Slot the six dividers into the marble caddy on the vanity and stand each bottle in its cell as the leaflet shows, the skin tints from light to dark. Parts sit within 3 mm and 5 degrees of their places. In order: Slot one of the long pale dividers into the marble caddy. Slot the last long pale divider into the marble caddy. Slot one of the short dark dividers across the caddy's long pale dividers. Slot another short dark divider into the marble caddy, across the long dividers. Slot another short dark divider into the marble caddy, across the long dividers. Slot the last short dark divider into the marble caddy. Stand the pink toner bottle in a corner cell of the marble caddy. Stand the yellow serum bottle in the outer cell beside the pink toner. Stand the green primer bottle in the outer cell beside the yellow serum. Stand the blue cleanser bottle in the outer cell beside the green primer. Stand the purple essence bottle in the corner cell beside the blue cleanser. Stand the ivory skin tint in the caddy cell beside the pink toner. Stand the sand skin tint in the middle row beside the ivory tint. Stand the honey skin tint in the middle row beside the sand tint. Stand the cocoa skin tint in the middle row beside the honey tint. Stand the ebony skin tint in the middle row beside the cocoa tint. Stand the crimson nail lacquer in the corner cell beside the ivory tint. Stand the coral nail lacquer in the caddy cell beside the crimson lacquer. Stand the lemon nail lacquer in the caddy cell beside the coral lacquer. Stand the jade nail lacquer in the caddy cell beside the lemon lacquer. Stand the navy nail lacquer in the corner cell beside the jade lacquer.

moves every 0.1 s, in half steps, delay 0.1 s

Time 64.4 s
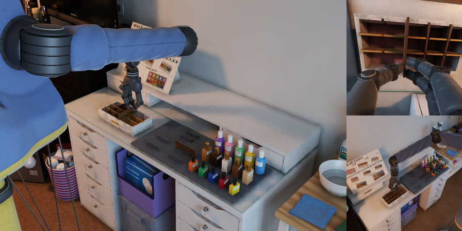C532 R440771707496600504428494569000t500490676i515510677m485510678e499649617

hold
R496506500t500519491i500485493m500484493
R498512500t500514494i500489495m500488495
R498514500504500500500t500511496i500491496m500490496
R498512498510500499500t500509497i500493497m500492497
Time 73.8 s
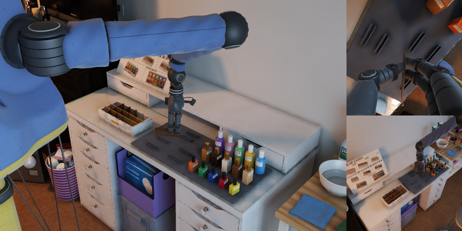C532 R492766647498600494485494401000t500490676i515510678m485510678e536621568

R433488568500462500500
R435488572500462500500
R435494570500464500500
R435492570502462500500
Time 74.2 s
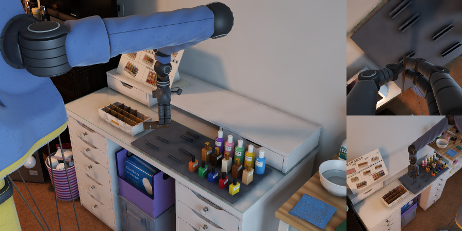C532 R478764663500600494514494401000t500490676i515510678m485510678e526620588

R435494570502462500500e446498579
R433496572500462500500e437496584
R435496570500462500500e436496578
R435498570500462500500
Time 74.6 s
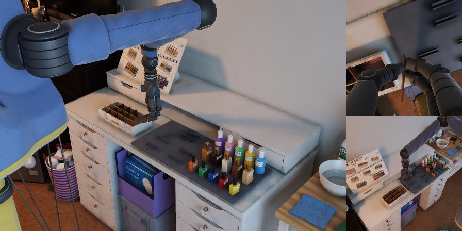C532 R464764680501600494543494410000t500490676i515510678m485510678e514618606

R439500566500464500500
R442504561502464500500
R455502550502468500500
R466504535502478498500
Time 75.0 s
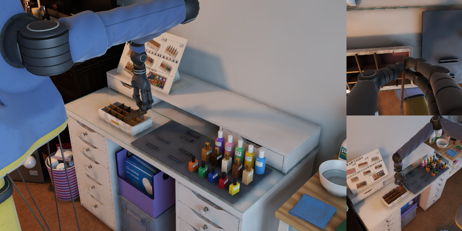C532 R452765694503600494566494425000t500490676i515510678m485510678e500618621

R480506520502488498500
R491504507500494500500
R498502500
hold
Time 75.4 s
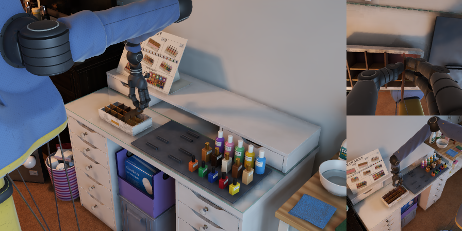C532 R449766698504600494573493432000t500490676i515510678m485510678e494619627

hold
hold
R496500500
R498504498
R498506498
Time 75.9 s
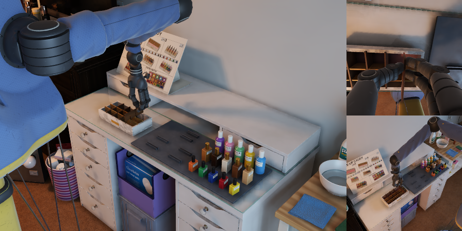C532 R448767698504600494572493431000t500490676i515510678m485510678e494619627

R498506500
R498506500
R498504500
R496504500
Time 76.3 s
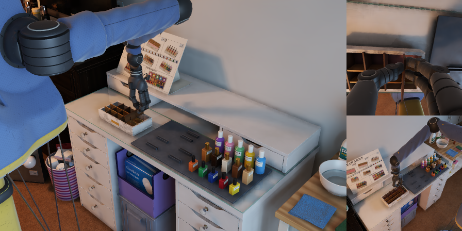C532 R449769698504600494572493431000t500490676i515510678m485510678e494621627

R496506498
R498506498
R498506500
hold
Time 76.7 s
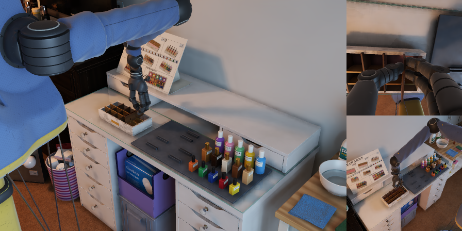C532 R449770698504600494572493431000t500490676i515510678m485510678e494622627

hold
hold
R498504498t500518492i500485494m500485494
R498512498t500514494i500488495m500488495
R496514500500500496500t500512495i500490496m500490496
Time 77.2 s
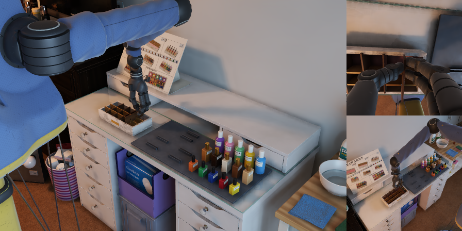C532 R449771698504600494572493431000t500490676i515510678m485510678e493623627

R496512502503500488500t500510496i500492497m500492497
R494512499504500476500t500509497i500493497m500493497
R492510497505500466500t500508497i500494497m500494497e453528531
R490510497506500462500t500507497i500495498e440536538
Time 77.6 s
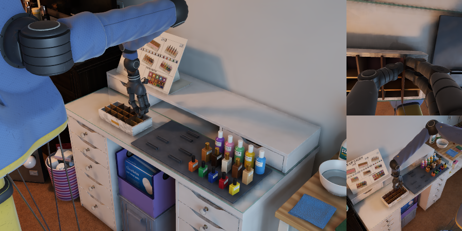C532 R448775698512599496572488431000t500489677i515510678m485510678e489624631

R492510497504502462500m500494498
R496508500502500476500m500495498
Rt500506498i500495499
R502502498500500498500
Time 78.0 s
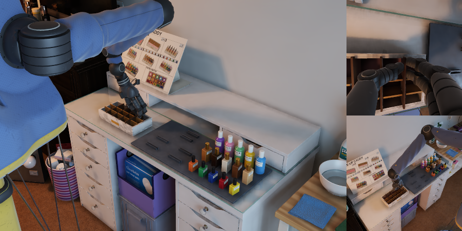C532 R448776698535594499567474431000t500489677i515511678m485511678e477628638

hold
Rt500504499i500496499m500496499
Rt500502500i500499500m500499500
Rt500499500i500501500m500501500
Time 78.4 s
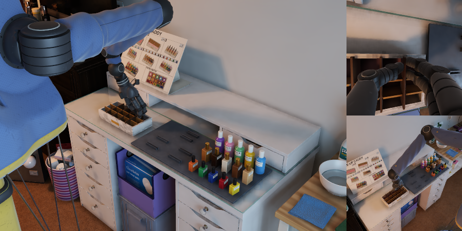C532 R448776698536593499567474431000t500488677i515511678m485511678e476628639

Rt500498500i500502500m500502500
Rt500497500i500504500m500503500
Rt500496499i500505500m500504499
Rt500489499i500513500m500510499
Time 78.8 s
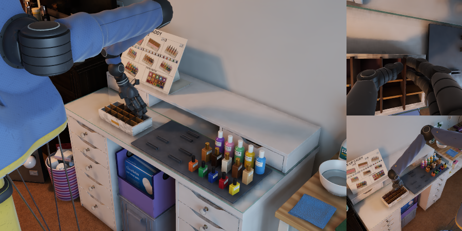C532 R448776698536593499567473431004t500486677i515512677m485513678e476628639

Ri500514501m500508500
R498498498t500494500i500512501
Rt500498500i500502500
R496494500i500498500m500501500
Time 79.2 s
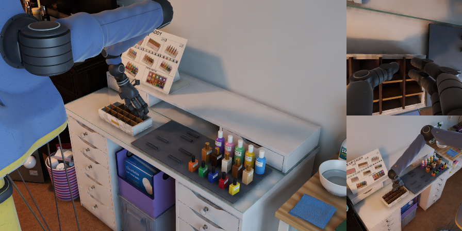C532 R448777698536593499567473431024t500477676i515525678m485521678e477628638

R498478500
R498462500i500498500
R500454498500504500500
R503456494500510502500
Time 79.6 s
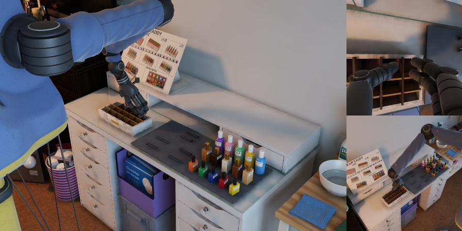C532 R448772698536593499567474431024t500476677i515523678m485522678e478625638

R507466493500520504500
R517476490499528506500
R532480479499534506500
R549480469499536506500
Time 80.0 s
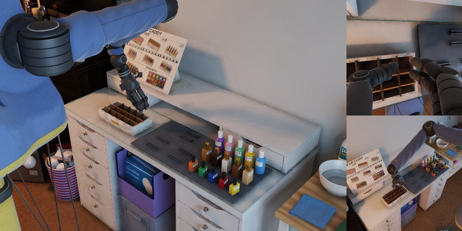C532 R450765696533594495557476422024t500476677i515523678m485522678e482622635

R567482456501538506500
R577482449501538506500
R584482446501536508500
R584482446503536508500e580494428
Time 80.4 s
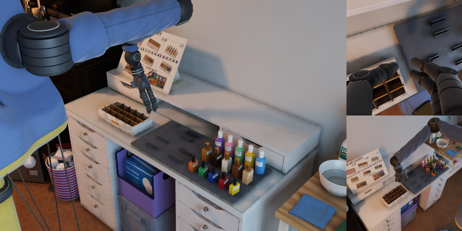C532 R464761687526596487534479408024t500476677i515523678m485522678e497621624

R584482444503536506500e574490427
R584482444504536504500
R586482446504536504500
R584484444503536506500
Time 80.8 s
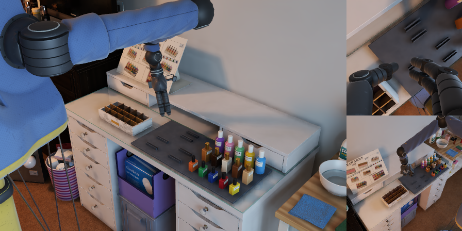C532 R483758674517597485508483402024t500476677i515523678m485522678e514619606

R584484444503536506500e552468427
R584484444506536505500e544466426
R582482446506536503500e549490416
R582486442506538505500e550504406
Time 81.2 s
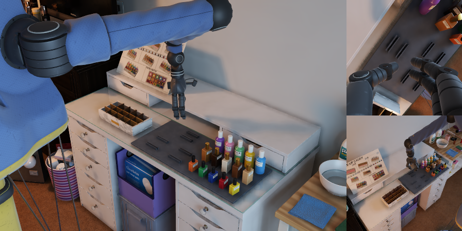C532 R502755662508599485481487403024t500476677i515523678m485522678e527613588

R588484444506538505500
R582492440506536503500
R584484446506536501500
R582488444506536501500
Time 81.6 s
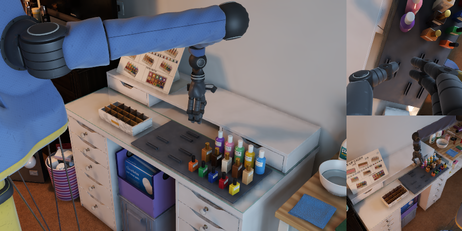C532 R521753649501599488454490412024t500476677i515523678m485522678e537614566

R582490444506536501500e527504414
R582492442508536501500
R580492446508536501500e521522412
R571496449506532499500e515522427
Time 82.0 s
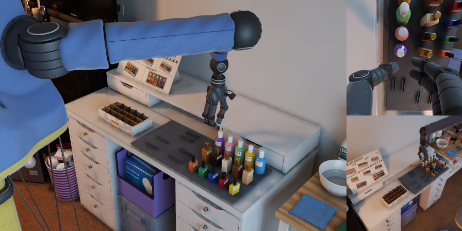C532 R540751636498600494431494427024t500476677i515523678m485522678e542614545

R554502459504526498500
R535504475504518498500
R517502488
hold
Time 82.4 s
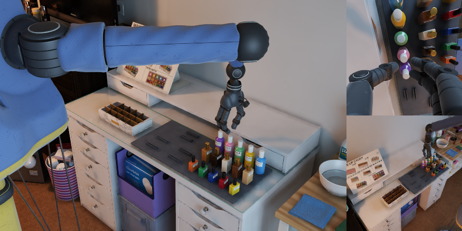C532 R553752627497600498418496443024t500476677i515523678m485522678e544617532

hold
R496496498500500500500
R498500498
R498514500
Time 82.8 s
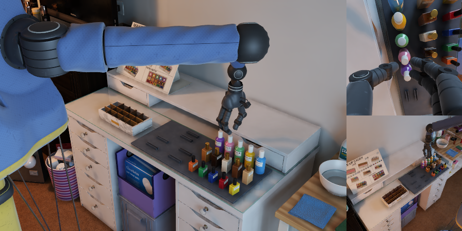C532 R553752627497600498418497443024t500476677i515523678m485522678e544618531

R496532500
R496544500
R498544500
R498530500
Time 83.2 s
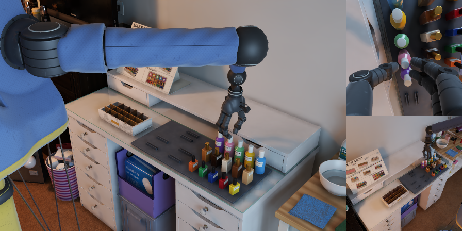C532 R553759627497600498418496443024t500476677i515523678m485522678e544621533

R496514500
R496504498
hold
hold
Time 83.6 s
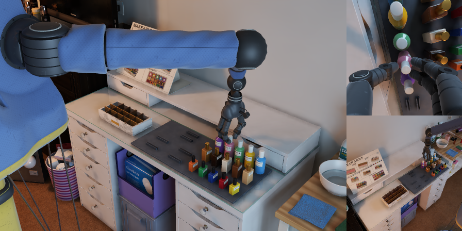C532 R553764627497600498418496443024t500476677i515523678m485522678e544624534

hold
Rt500505500i500495500m500495500
hold
Rt500505500
Rt500505500i500495500m500495500
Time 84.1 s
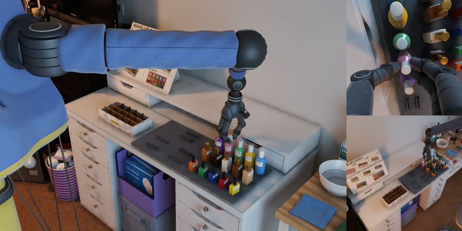C532 R553764627497600498418497443018t500479677i515520678m485519678e544624534

Rt500505500i500495500m500495500
Rt500501500m500495500
Rt500501500i500499500m500499500
Rt500506497i500497498m500496498
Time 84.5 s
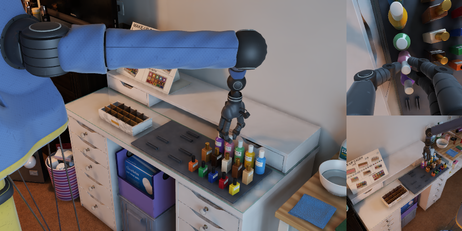C532 R553764627497600498418497443011t500482677i515516678m485515679e544624534

Rt500511495i500494497m500494497
Rt500513494i500492496m500491496
R496484500t500512495i500493497
R496464500t500511496e502484502
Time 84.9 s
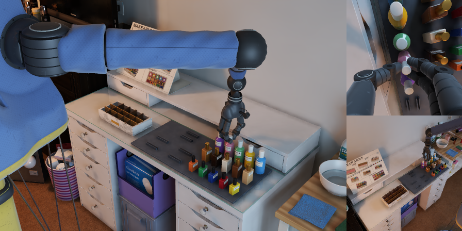C532 R553764627497600498418496443008t500484676i515515677m485515678e544624534

R498440500
R498414500i500493498
R496404502
R493402505
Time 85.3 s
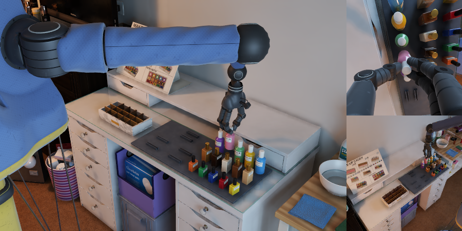C532 R553750627497600499418497443008t500484676i515515677m485515678e544618531

R485416513e500462504
R478436520
R463456530498498502500
R444468541
